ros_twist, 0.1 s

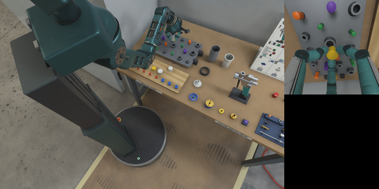R 516 231 84, 0 0 -100, -99 15 0, 20, tips 0 -17 152, 17 10 152, -16 9 152. Base. Camera 44 -425 981, 11 43 -90, 86 -49 -13

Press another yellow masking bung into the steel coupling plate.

twist: {linear: {x: 0.008, y: 0.002, z: 0.000}, angular: {x: -0.01, y: 0.03, z: -0.04}}
gripper: {position: 0.005}
thumb: {thumb_x: 0.000, thumb_y: 0.000, thumb_z: 0.000}
index: {index_x: 0.000, index_y: 0.000, index_z: 0.000}
middle: {middle_x: 0.000, middle_y: 0.000, middle_z: 0.000}
cmd_vel: {linear: {x: 0.000, y: 0.000}, angular: {z: 0.00}}
